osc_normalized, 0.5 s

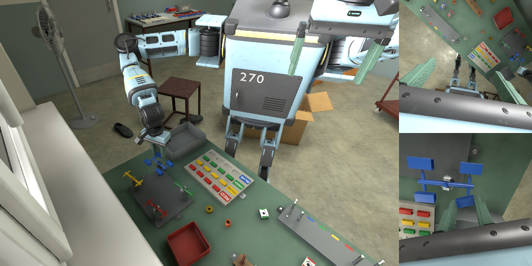R 347 -378 852, 0 0 -100, -12 -99 0, 33. L 474 97 1338, -1 0 -100, 0 -100 0, 110. Base. Camera 921 -23 1509, -74 -22 -64, -29 96 1

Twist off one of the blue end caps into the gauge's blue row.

[-0.082, 0.094, 0.115, 0.001, 0.000, -0.101, 1.00, 0.000, 0.000, 0.000, 0.000, 0.000, 0.000, -1.00, 0.000, 0.000, 0.000]
